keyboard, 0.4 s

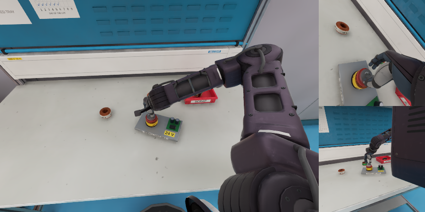R -43 473 384, 0 100 0, -37 0 93, 37, tips 12 15 104, 20 64 105, 5 64 105, -8 34 55, -18 33 50. Base. Head -28 48. Camera 555, 0 74 67, 100 0 0

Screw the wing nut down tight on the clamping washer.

> a11 r1 w7 x1
